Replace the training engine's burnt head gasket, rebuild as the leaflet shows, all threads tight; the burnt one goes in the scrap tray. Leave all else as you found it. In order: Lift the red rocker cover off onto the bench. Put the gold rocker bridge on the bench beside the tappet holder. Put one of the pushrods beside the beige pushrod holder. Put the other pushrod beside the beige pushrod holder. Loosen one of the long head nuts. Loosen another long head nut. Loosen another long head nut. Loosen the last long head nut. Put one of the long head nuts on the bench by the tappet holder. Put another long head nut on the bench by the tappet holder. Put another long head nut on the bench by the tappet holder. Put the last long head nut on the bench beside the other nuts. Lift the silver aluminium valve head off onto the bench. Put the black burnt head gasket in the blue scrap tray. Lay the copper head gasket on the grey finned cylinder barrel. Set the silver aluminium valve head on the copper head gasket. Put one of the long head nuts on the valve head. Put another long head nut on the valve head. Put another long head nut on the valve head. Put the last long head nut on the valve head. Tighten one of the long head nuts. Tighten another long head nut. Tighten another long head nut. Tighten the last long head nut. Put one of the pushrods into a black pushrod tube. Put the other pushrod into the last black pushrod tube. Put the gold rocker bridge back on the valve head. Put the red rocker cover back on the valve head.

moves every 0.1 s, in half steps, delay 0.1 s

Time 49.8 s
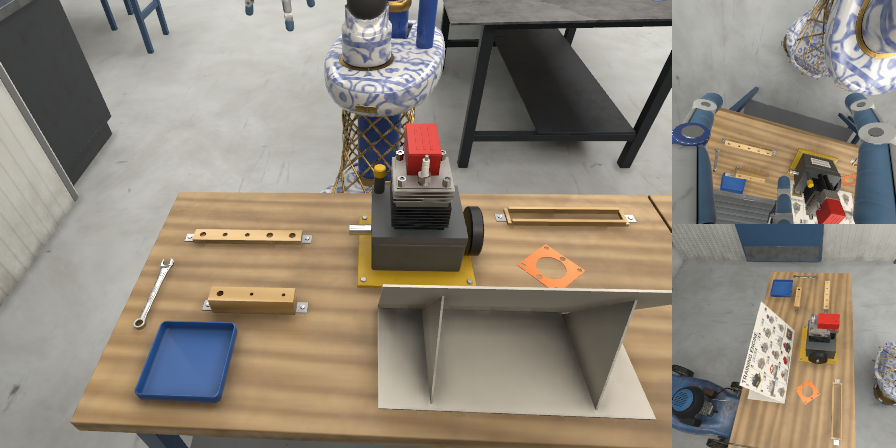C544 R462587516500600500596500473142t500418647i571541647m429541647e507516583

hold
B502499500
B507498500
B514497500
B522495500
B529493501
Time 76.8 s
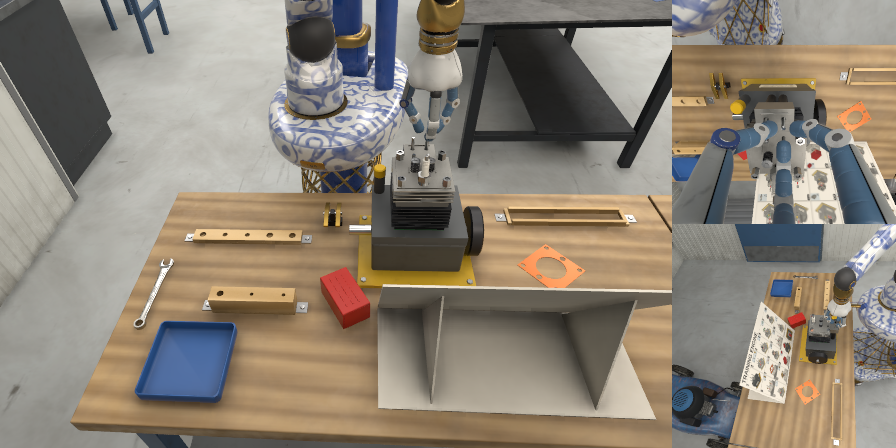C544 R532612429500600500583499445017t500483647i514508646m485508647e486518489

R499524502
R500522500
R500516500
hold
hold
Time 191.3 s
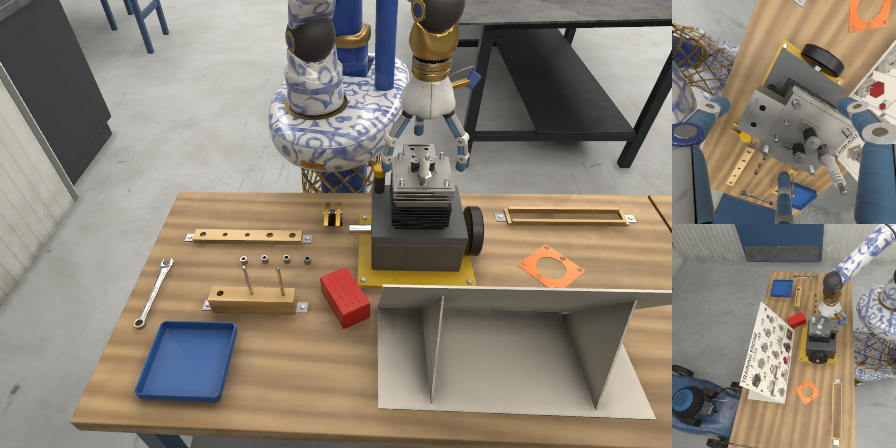C544 R528619421500600500494500400131t500426647i563537647m436537647e492520484

R500524500
R498518499
hold
R499502502
hold
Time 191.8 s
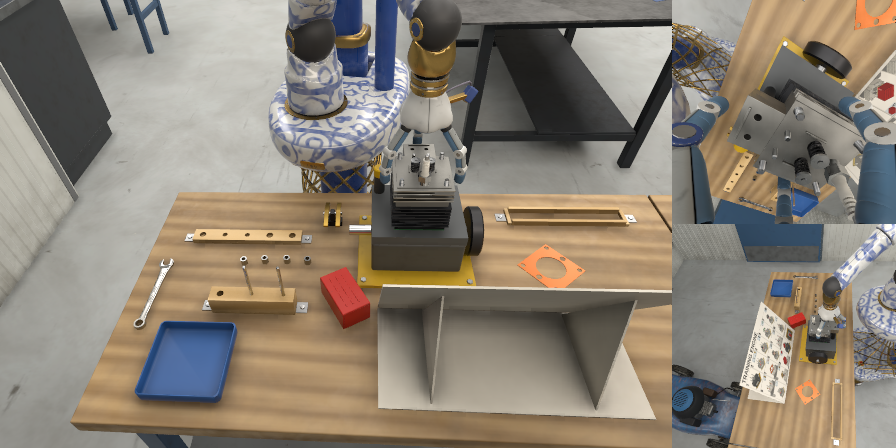C544 R528625421500600500494500400134t500425646i564537646m435538647e493521482

Rt500507500i495497500m505497500
Rt500512500i490494500m510494500
Rt500512500i489494500m510494500
Rt500508500i495497500m504497500
Rt500497501i495497501m505497501
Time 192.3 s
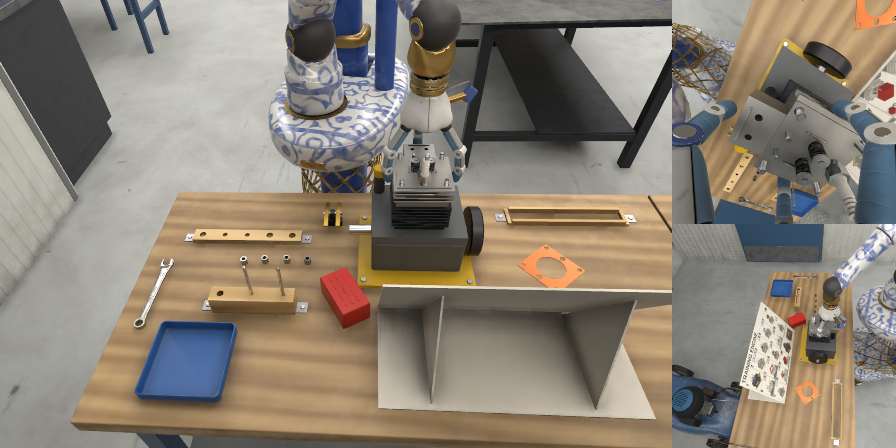C544 R528625421500600500494500400116t500436647i558533646m442533646e493521482

Rt500506502i480489502m520489502
Rt500520501i464480498m536480498
Rt500532498i452474491m548474491
hold
Ri452478490m548478490
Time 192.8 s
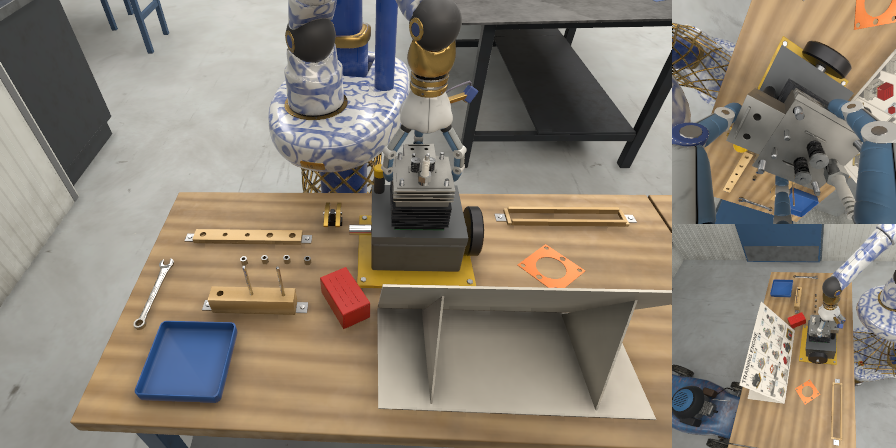C544 R528625421500600500494500400108t500441648i557529647m443528647e493521482

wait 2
Ri451479490m549480490
hold
Rt500525498i452480491m548481491
R500494500t500524498i453481492m547481492
R500484500
R500464500t500523498i453482492m546482492
R500438500
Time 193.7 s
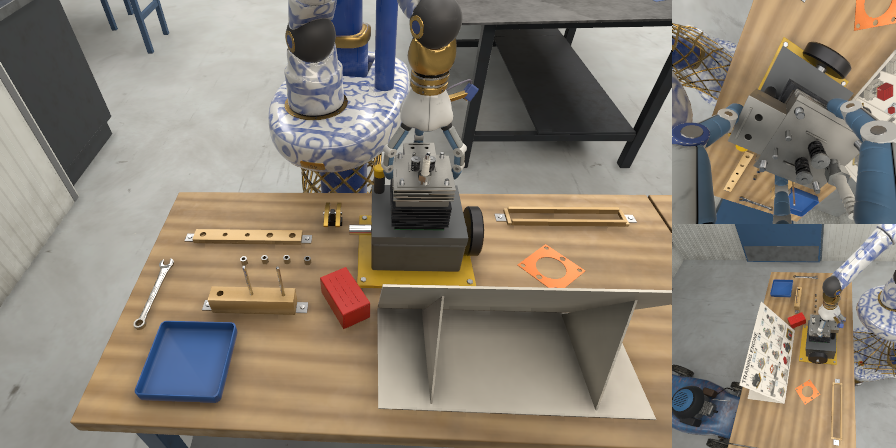C544 R528622421500600500494500400107t500442648i556528647m443528647e493521483

R498420499
R497408498i453482492m547483492
R490422489
R480452475
R465482455
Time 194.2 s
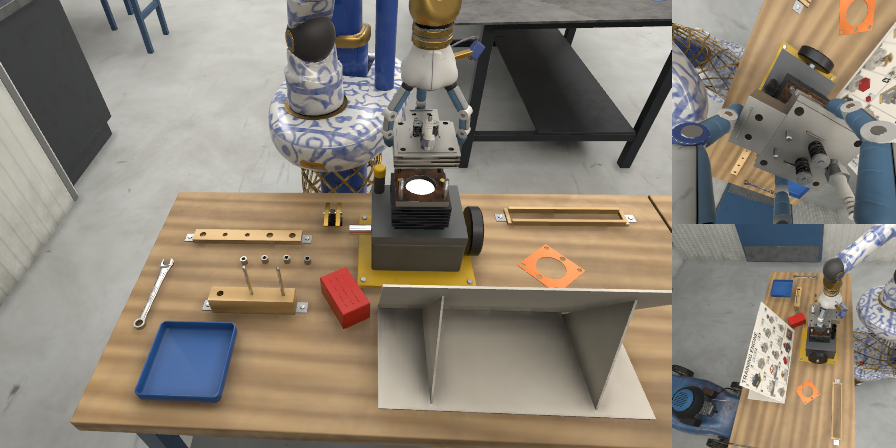C544 R527605419500600500494500400107t500443648i556528647m443529647e490519488

R451504437t500522498i453483491
R440516424e509516453
R434520418
R433520416t500521499i452483492m547484493
R432520415i453484492
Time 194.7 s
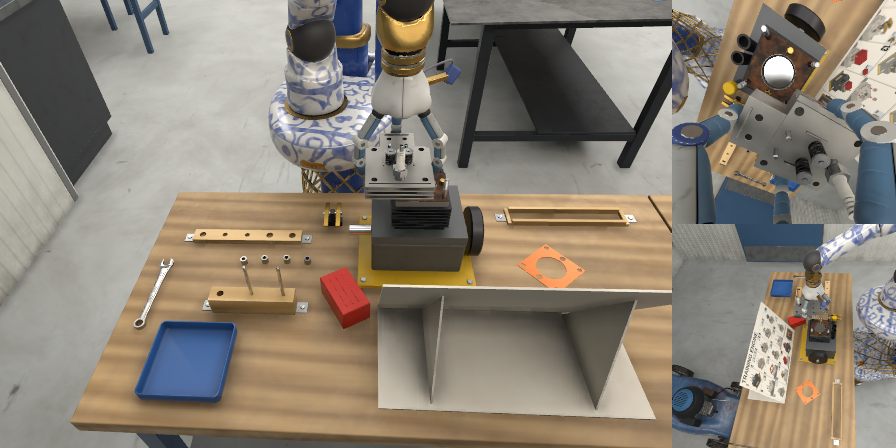C544 R513607401500600501494501400107t500443648i556529647m443529647e491522478

R432520415
R432520415i451482491m549483491
R432526417t500522498i450481490m551482490
R434534421i449481489m552481489
R442550428497500498500
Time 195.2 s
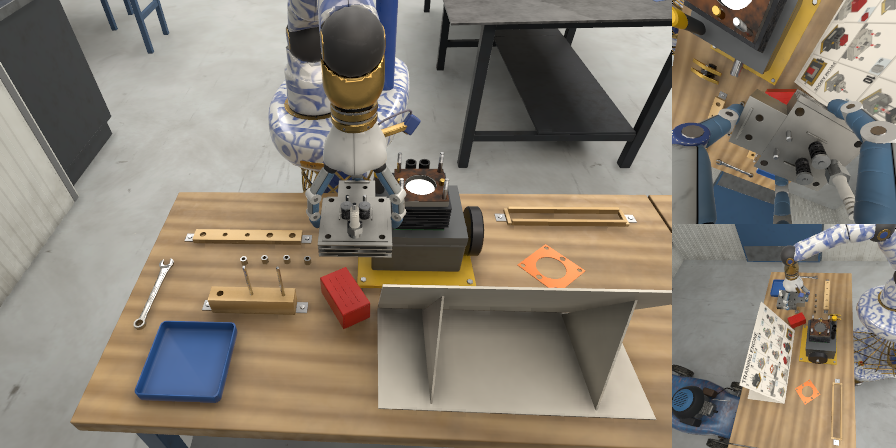C544 R495615379500600502494501400106t500443648i556529647m443529647e489532459

R451570439
R461584450t500521498i451482490m551483490
R466590456
R467594459
R467594459497502501500
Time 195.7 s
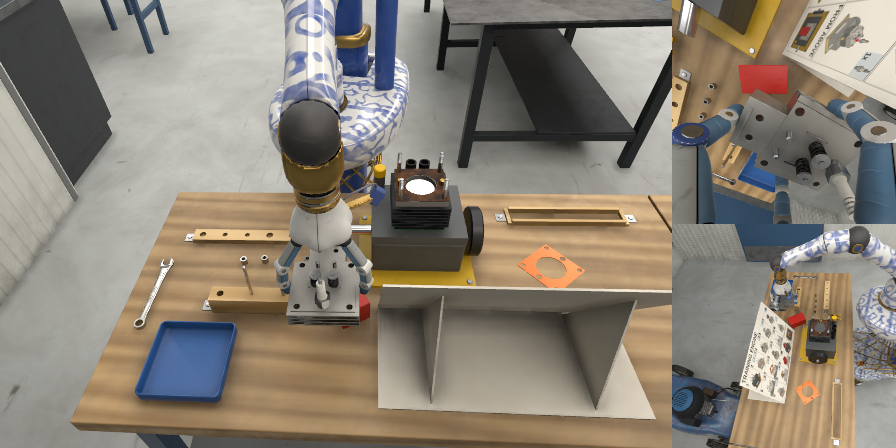C544 R484635365501600502495502400106t500443648i556529647m443529647e484547443

R469594460t500520499i451483491m550483491
R472594462
R478588471
R488574482i449482490m552483490
R496558492i448482489m554482489
